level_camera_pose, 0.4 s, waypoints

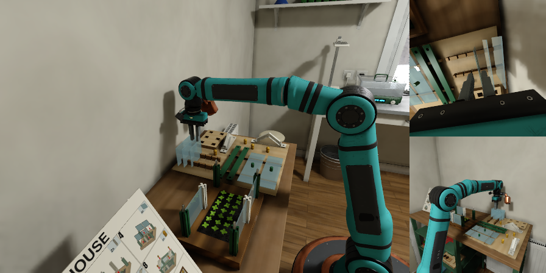R -63 485 899, 0 100 -1, -91 0 41, 18. Camera 620, -2 47 88, 100 4 0
R484621475500600499409500541018

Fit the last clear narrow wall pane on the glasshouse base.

R484631475
